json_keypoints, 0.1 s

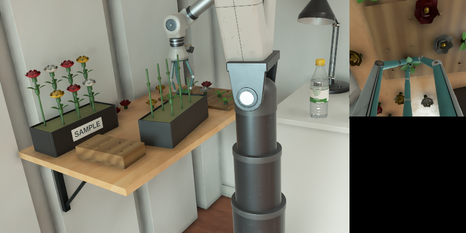R 464 -536 25, 0 0 -100, -66 75 0, 8, tips 0 -5 199, 12 5 200, -12 6 200. Base. Camera -235 845 498, 45 -82 -35, -89 -44 -10
{"arm": {"points": [464.9, -536.1, 145.2, 473.7, -546.5, 25.1, 455.0, -525.5, 25.2], "thumb": [0.0, -5.2, 198.7], "index": [11.7, 5.4, 200.0], "middle": [-12.0, 5.8, 200.0]}, "base": [0.0, 0.0, 0.000]}

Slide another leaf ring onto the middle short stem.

{"arm": {"points": [464.7, -535.8, 153.9, 470.8, -543.2, 33.9, 457.5, -528.3, 34.0], "thumb": [0.0, -4.6, 198.9], "index": [5.7, 3.2, 198.2], "middle": [-6.0, 3.8, 198.2]}, "base": [0.1, 0.0, 0.000]}
